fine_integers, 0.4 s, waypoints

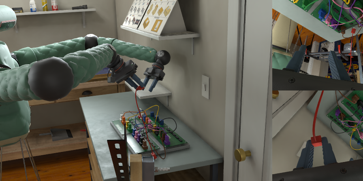R 665 -297 383, 66 0 -75, -60 61 -52, 19. L 805 2 275, -62 -32 -72, 46 -89 0, 49. Base. Camera 262 -1561 745, 28 92 -28, 95 -31 -5
66536,-29714,38254,-10896,22086,-4110,1884,80549,176,27520,26776,6582,-10839,4868,0,0,0

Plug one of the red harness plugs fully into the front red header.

67879,-28227,47845,-13784,20850,-5092,0,80645,-4509,27512,26640,6824,-10936,4868,-3,4,1
